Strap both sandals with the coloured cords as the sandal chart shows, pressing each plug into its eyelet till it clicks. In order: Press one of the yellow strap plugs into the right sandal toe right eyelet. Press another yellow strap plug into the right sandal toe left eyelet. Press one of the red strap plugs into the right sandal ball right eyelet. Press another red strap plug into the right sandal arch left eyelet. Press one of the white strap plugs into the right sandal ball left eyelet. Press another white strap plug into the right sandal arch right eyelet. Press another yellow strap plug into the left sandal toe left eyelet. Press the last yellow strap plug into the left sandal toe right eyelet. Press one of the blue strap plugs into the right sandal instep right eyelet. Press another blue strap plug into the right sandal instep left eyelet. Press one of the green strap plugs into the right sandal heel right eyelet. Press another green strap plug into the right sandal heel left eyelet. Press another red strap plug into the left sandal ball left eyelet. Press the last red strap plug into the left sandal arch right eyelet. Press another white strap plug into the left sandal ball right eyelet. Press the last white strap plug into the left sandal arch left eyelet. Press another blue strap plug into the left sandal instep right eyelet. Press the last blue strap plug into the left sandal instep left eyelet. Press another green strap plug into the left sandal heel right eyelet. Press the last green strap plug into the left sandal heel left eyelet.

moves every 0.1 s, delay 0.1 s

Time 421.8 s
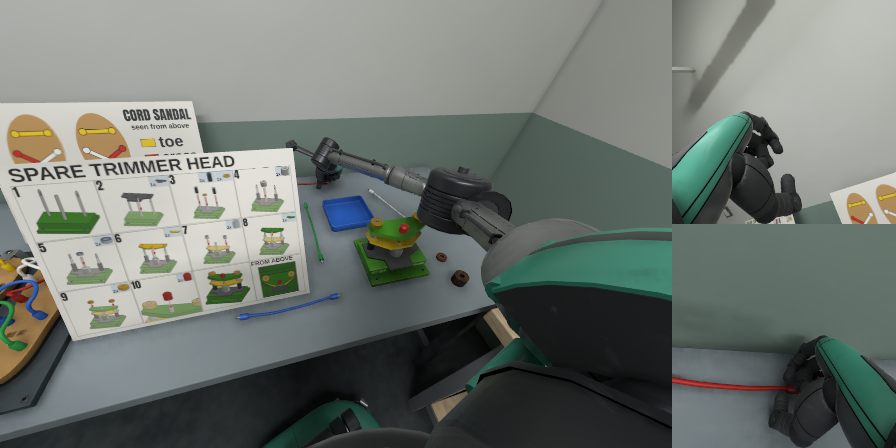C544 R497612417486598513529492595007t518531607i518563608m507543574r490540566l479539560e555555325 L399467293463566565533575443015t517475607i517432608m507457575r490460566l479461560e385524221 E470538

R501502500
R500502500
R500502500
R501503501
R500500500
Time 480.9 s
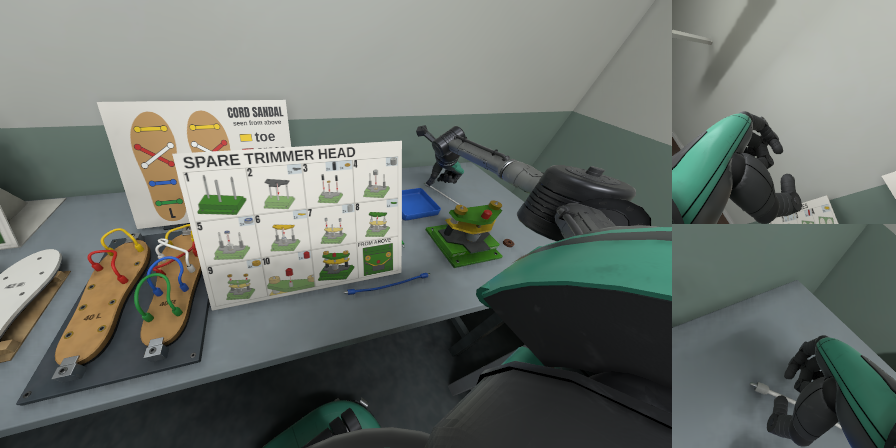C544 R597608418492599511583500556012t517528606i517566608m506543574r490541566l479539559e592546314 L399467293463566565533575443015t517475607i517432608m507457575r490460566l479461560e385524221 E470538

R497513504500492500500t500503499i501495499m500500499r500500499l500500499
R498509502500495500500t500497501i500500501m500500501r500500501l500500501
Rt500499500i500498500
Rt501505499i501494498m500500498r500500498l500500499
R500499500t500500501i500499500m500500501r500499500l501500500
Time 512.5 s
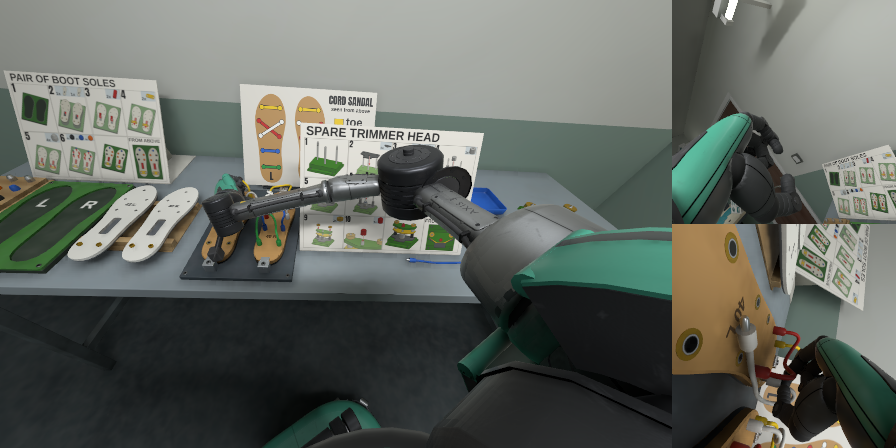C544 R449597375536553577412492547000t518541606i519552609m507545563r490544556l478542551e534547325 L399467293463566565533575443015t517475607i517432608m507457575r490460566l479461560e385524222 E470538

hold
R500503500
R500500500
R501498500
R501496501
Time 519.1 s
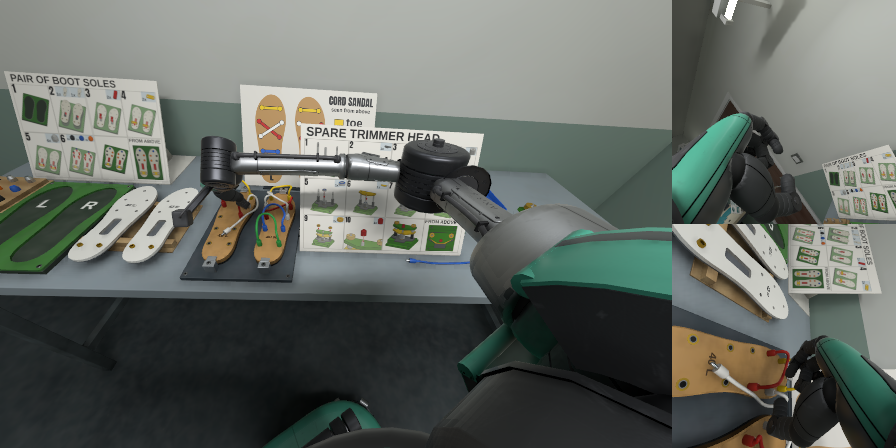C544 R446589360520590539415496552015t517526606i517569607m506543574r490540566l479539559e543545327 L399467293463566565533575443015t517475607i517432608m507457575r490460566l479461560e385524221 E470538

R502508495485501511500
R502509496485501511500
R502509495485500511500e516507499
R502508496486501511500
R501507496487501511500
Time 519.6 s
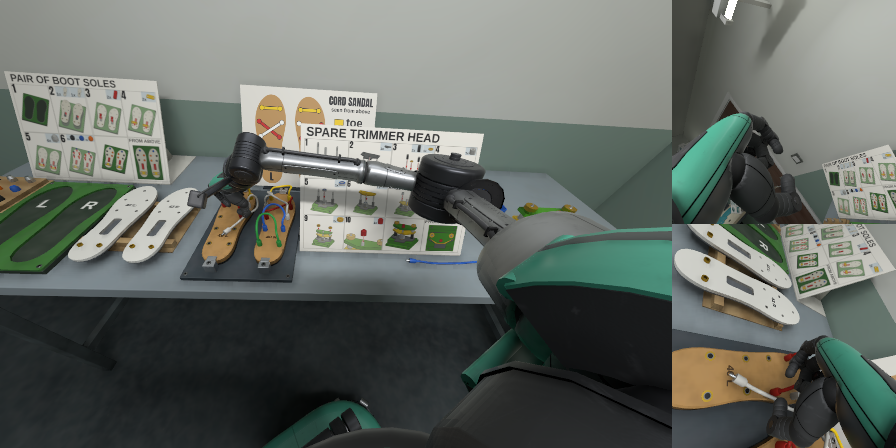C544 R446594357501599514416494554015t517526606i517569607m506543574r490540566l479539559e551550326 L399467293463566565533575443015t517475607i517432608m507457575r490460566l479461560e385524221 E470538

R501506496488501510500
R501506497490500508500
R501505498492500505500
R500502499495500503500
R500501499
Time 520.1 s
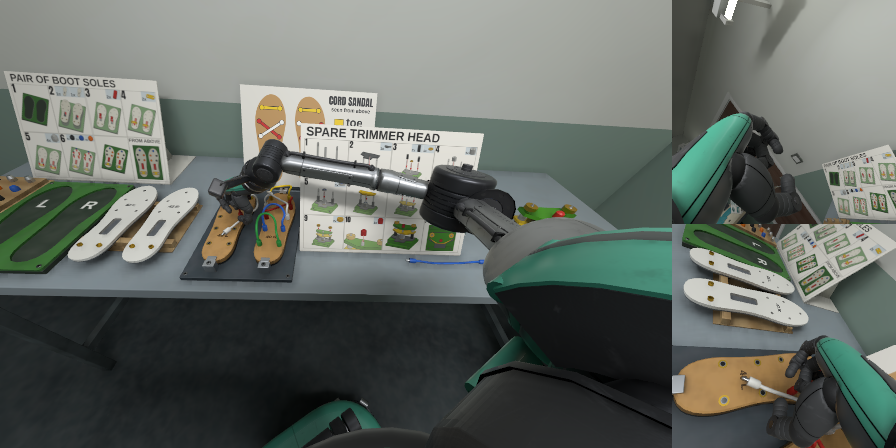C545 R445597354486599495418491556015t517526606i517569607m506543574r490540566l479539559e556554325 L399467293463566565533575443015t517475607i517432608m507457575r490460566l479461560e385524221 E470538

hold
hold
R498504497500501500500t500502500i500497500
R496509494500503500500t500502499i500498499m500500499
R495513492500503500500t500502500i500498500m500501500
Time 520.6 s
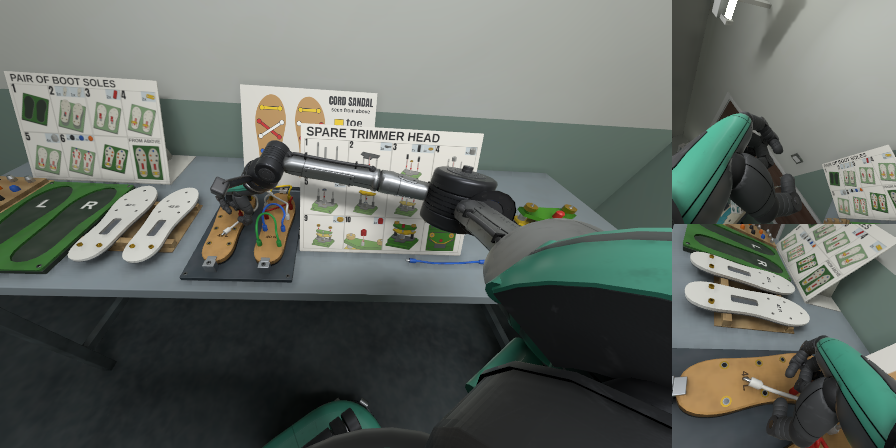C545 R445598354485599493418491557015t517526606i517568607m506543574r490540566l479539559e556554325 L399467293463566565533575443015t517475607i517432608m507457575r490460566l479461560e385524221 E470538

R495512493500503500500t500502499i500498499
R497509495t501505499i501496499m500500497r500500497l500500498
R499505497t500499500i500499500m500499500r500500499l500499500
Rt500499501i500501501m500500501l500500501
Rr500499501
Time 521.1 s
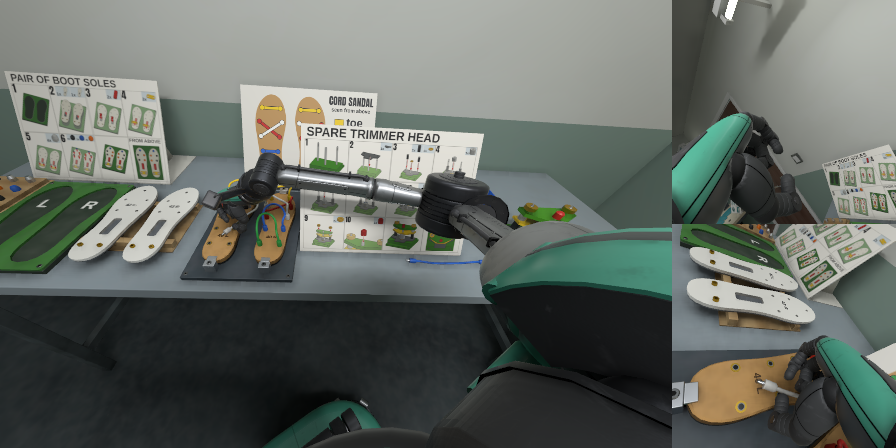C544 R443602351484599494420491560009t518530605i518564607m506543572r490541565l479539558e554557324 L399467293463566565533575443015t517475607i517432608m507457575r490460566l479461560e385524222 E470538

hold
Rt500502500i500497500
R501503501500500500500t500502499i500498499r500500499l500500499
R501504501500499500500t501506498i501495498m500500498r500500497l500500498
R501505501t500500499i500499500m500500499r500500499l501500500
R501505501t500503499i500496499m500500499r500500499l501500499
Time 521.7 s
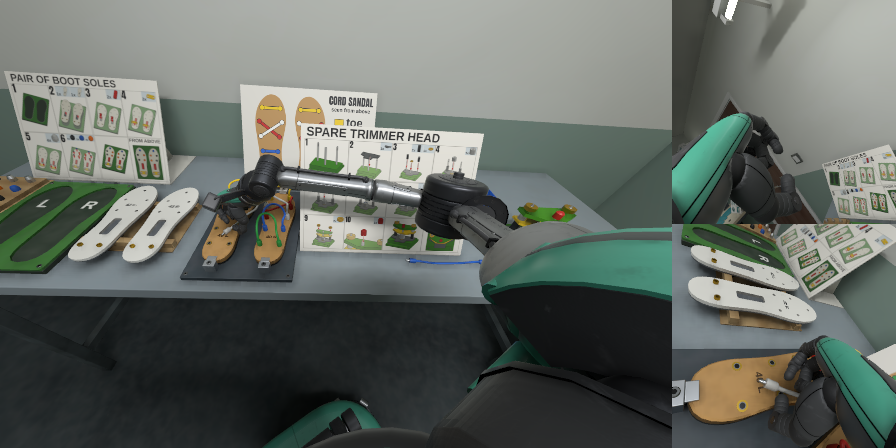C544 R443603351484599494420491559008t517531606i518564607m506544574r490540566l478539559e554557324 L399467293463566565533575443015t517475607i517432608m507457575r490460566l479461560e385524222 E470538

R501506501t500499501i500500501m500500501r500500501l500500501
R501506501t500501501i500498500
R502506501t500498501i500501501l500500501
R502505500r501500500
hold
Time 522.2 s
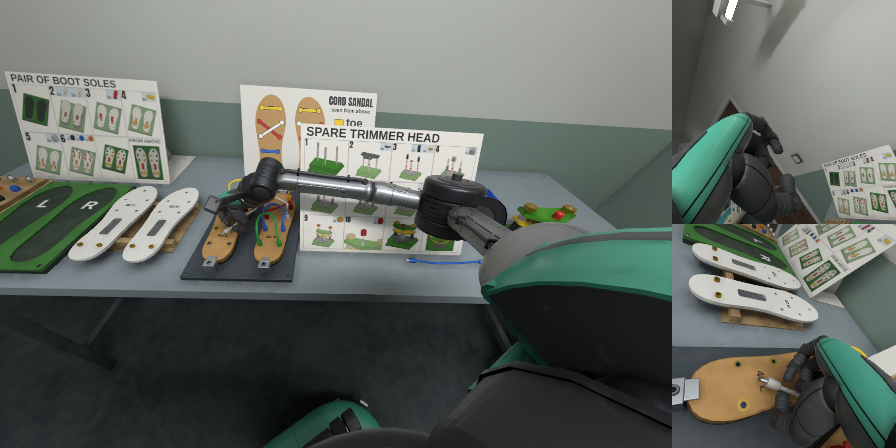C544 R442604351484599495419490558006t517532606i518562607m506543574r489540566l478539560e554558324 L399467293463566565533575443015t517475607i517432608m507457575r490460566l479461560e385524222 E470538

R502504501499500499500
R502504501t500502500i500497500
Rt500505500i500495500
hold
Ri500495500
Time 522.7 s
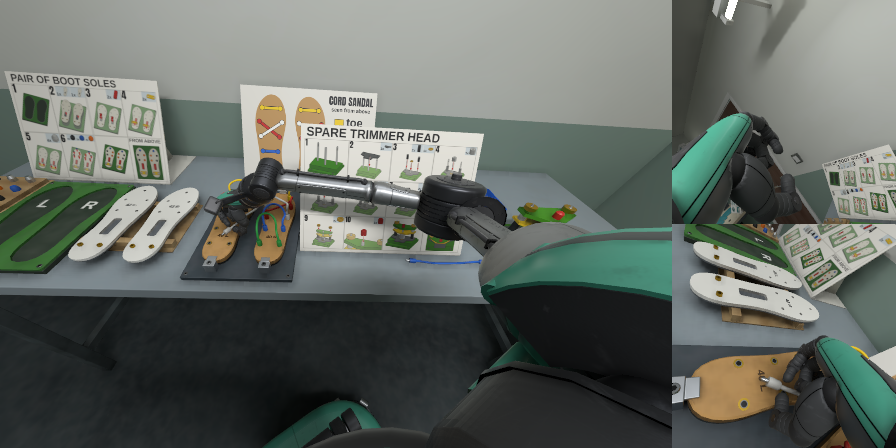C544 R442605351485599495419491558005t517532606i518560608m506544574r490541567l479539560e554558324 L399467293463566565533575443015t517475607i517432608m507457575r490460566l479461560e385524222 E470538

Rt500502500i501495500
Ri501495500
Rt500502500i501495500
Rt500503500i500495499
Rt500502499i500496498
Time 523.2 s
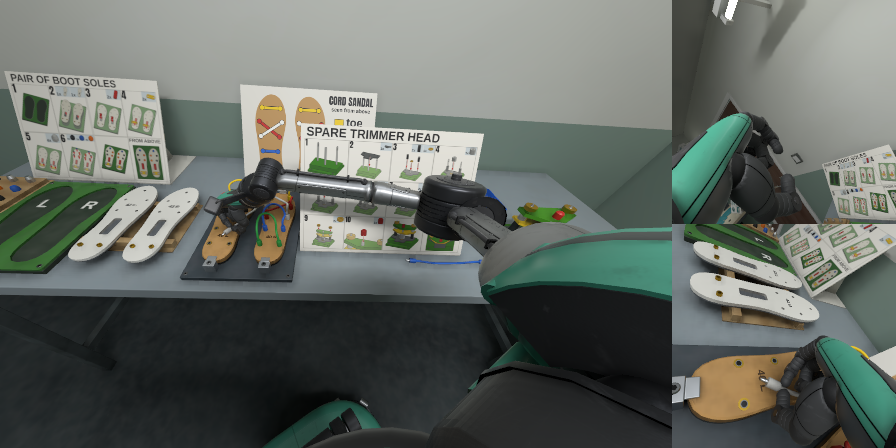C544 R442605351485599495419491558000t517536606i519554608m506544574r490541567l479539560e554558324 L399467293463566565533575443015t517475607i517432608m507457575r490460566l479461560e385524222 E470538

Rt501510494i502490493m500500498r500500497l500500498
Rt503517489i504484488m500500497l501500497
Rt503518488i504483487m500500497
Rm500500497r500500497l501501497
R502499501i504483488m500500497r500500497
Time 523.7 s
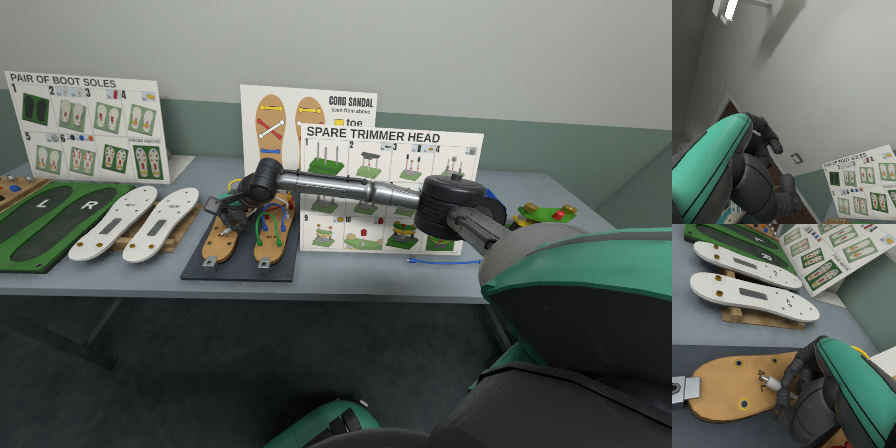C544 R442605351485599495419491558000t518537606i519552608m506544571r490541565l479539557e554558324 L399467293463566565533575443015t517475607i517432608m507457575r490460566l479461560e385524222 E470538

R503496500m500500497l500500498
R504493499m500500497r500500497l500500498
R506492498t503519488m500500497l500500498
R505493499m500500497r500500497l500501498
Rt502515491i503486490m500500497r500501497l500501498
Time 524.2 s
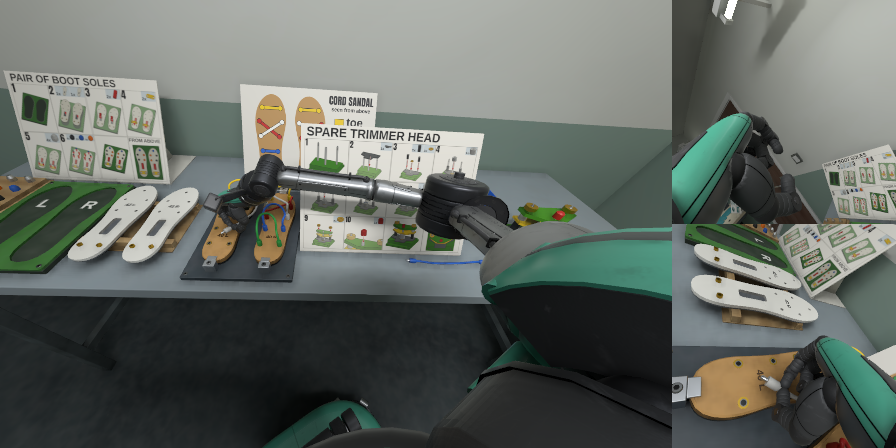C545 R444603351485599494419492558000t518537606i519552608m506544567r490541561l479540554e555557324 L399467293463566565533575443015t517475607i517432608m507457575r490460566l479461560e385524221 E470538

Rt501511494i502490494m500500497l500501498
Rt501509495i502491495m500501498r500501497l500501498
hold
Rt501510495i502491494r500501498
hold
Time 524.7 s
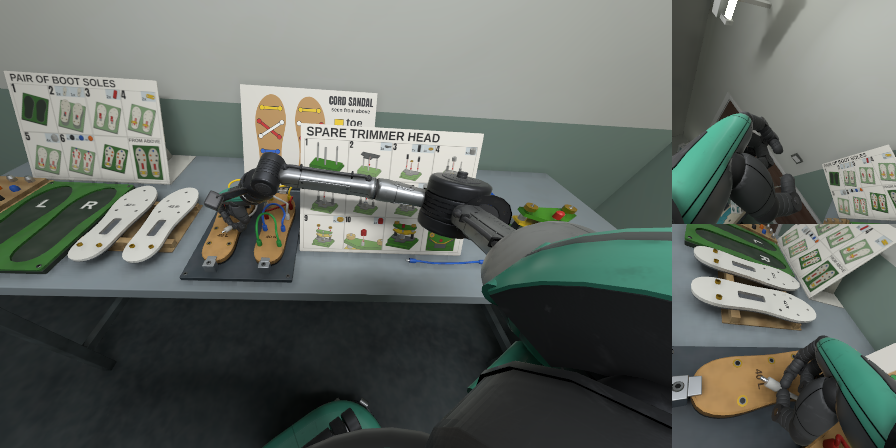C545 R444602351485599494419491558000t517537607i519552609m507544563r490542557l478542551e556557324 L399467293463566565533575443015t517475607i517432608m507457575r490460566l479461560e385524221 E470538

R501495500503500499500
R501488502507499496500
R500480504511499493500e493485505
R500476505514499490500
R501474505516499489500
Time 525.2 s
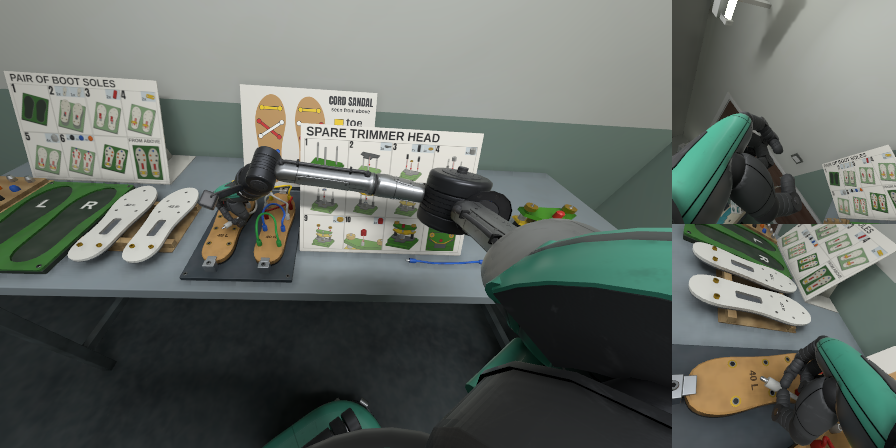C545 R444597352490599502418490557000t517537607i519552609m507545563r490543556l478542551e554554325 L399467293463566565533575443015t517475607i517432608m507457575r490460566l479461560e385524221 E470538

R500475505516498489500t501510494
R499478505517498489500t501511494i502489493
R499481506517499489500t501510495i502491494
R498482506517499489500
R498482507516499489500
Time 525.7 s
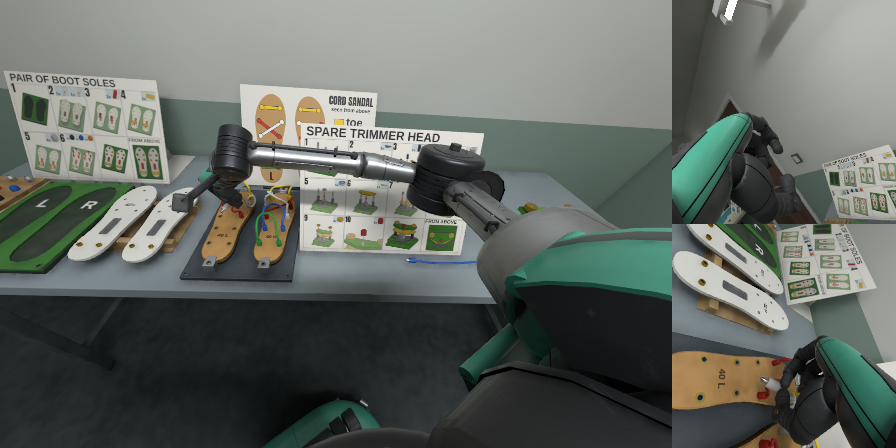C545 R445585356509595531415491552000t518537607i520552609m507545563r490543556l478542551e547546327 L399467293463566565533575443015t517475607i517432608m507457575r490460566l479461560e385524221 E470538

R498483507516499489500
R498484506517498489500e485485500
R495488506517498489500e481486498
R490492506517499489500
R485496506517499490500
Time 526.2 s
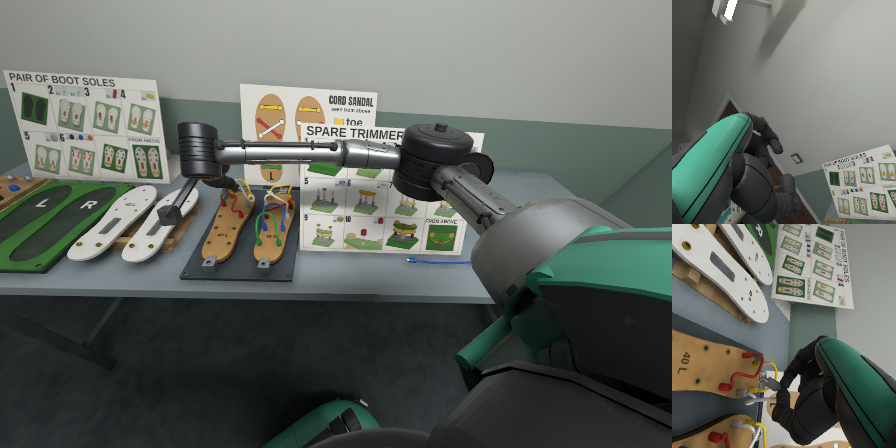C545 R444577360525578557412493548000t517537607i519552609m507545563r490543556l478542551e539539327 L399467293463566565533575443015t517475607i517432608m507457575r490460566l479461560e385524221 E470538

R483500507517498489500t501510494
R482501508517498489500
R482503507517499490500t502512493i503489492
R484511505514499492500t502513493i503488492
R487521504510498493500t501510495i502491494m500500501l500500501
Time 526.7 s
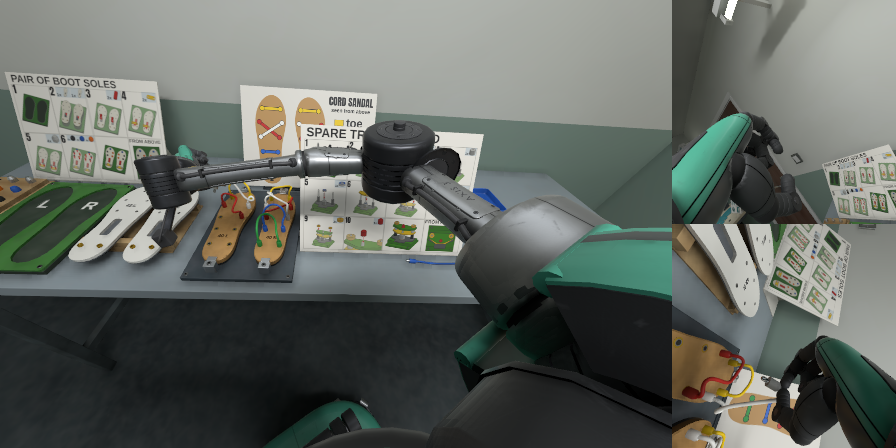C544 R436576365537552577411496545000t517537607i519552609m507545563r490543556l478542551e525538323 L399468293463566565533575443015t517475607i517432608m507457575r490460566l479461560e385524221 E470538

R492526502506499496500t501506497i502494496m500500503r500499502l501499502
R496524501t501505497i501495497m500499504r500499503l501499503e491509495
R499516500501500500500m500499505r500499504l501499503
Rr500499503l500499503
hold
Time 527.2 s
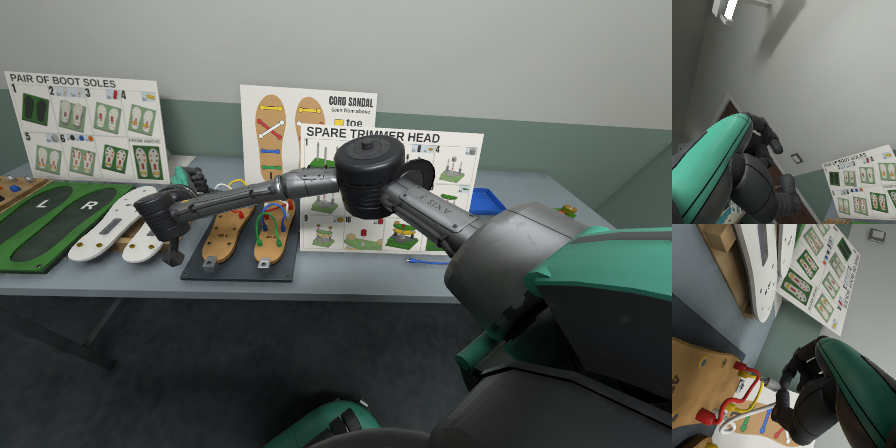C545 R432586367539541583410498544000t518537607i519552609m507544567r490542559l479541554e518543320 L399467293463566565533575443015t517475607i517432608m507457575r490460566l479461560e385524221 E470538

hold
R500506500i501494496
R500512501t501507497m500501499r500500499l500501499
R500519501t501508496i502493495m500501498r500501498l500501498
R501521502500499500500i502492495
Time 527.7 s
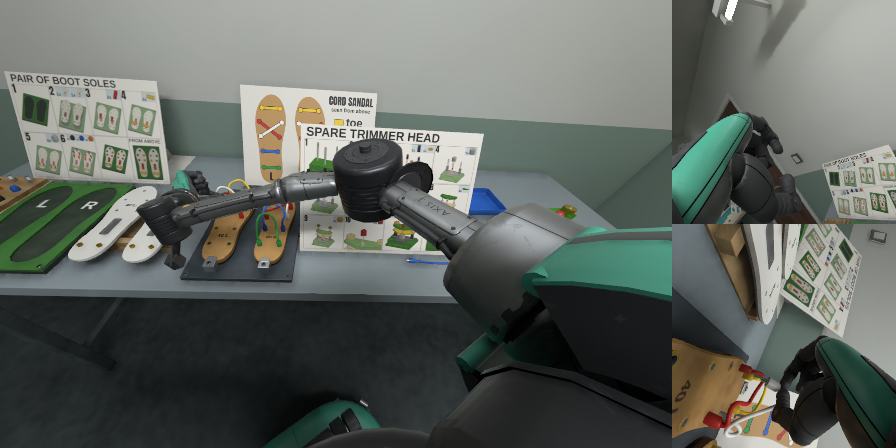C544 R432588367539541583410498543000t517537607i519552609m507544568r490541561l478540555e517544319 L399467293463566565533575443015t517475607i517432608m507457575r490460566l479461560e385524221 E470538

R501519501i501493496m500500498r500501498l501500498
R500514501t499506497i498495497m500500499l501500499
R500508500500500500500
R500506500i500494496
R500504498t501505497i501495497m500500501r500499501l500500501
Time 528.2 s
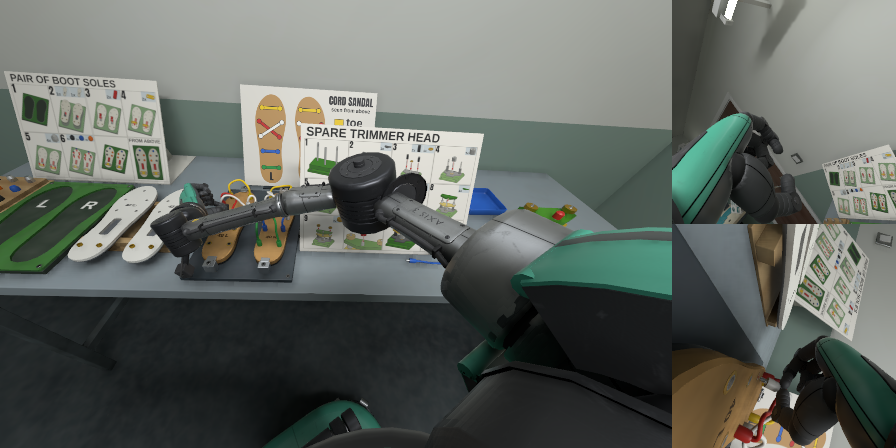C545 R432597367538541583410498543000t517537607i519552609m507544566r490542558l479541553e516548318 L399467293463566565533575443015t517475607i517432608m507457575r490460566l479461560e385524221 E470538

R500502497r500499502
R500501497m500500502l500499502
R500502496
R499503495m500499502r499500501
R498503493
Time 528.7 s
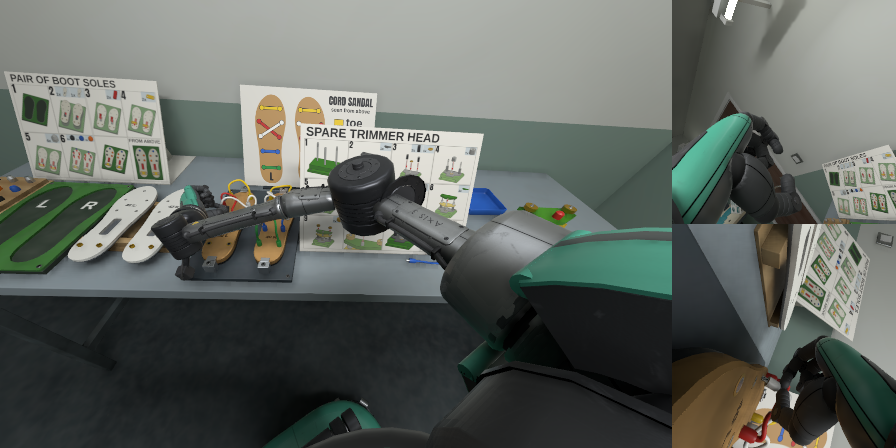C544 R432597367539541583410498543000t518537607i520552609m507544568r490541560l479540555e516549318 L399467293463566565533575443015t517475607i517432608m507457575r490460566l479461560e385524221 E470538

R497503492r500500501l500500501
R496504492m500500501r500500501
hold
Rt500506497m500500501r500500501
Ri501494496
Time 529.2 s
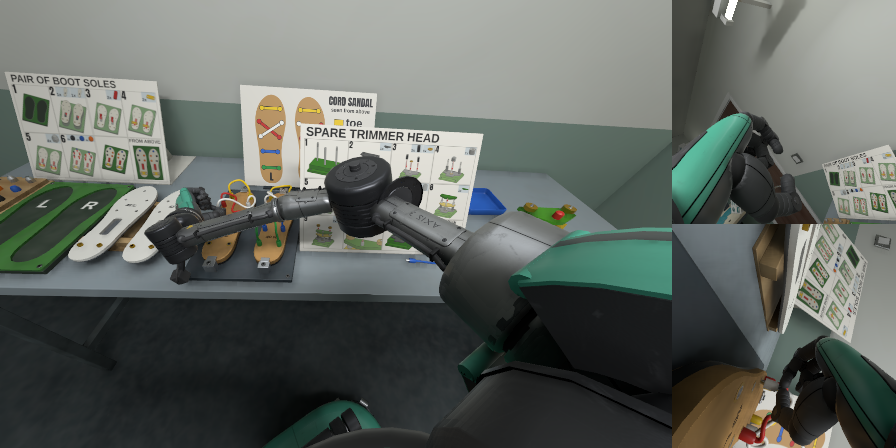C544 R431597365538541583410498543000t518537607i520552608m507543569r490541562l478540556e515549317 L399467293463566565533575443015t517475607i517432608m507457575r490460566l479461560e385524222 E470538

Rt501507497i501493496
Rt501508496m500500499
R501506500i500492495r500500499
R501509500t500509496i500491495l501500499
R501510500t501509495i501491494
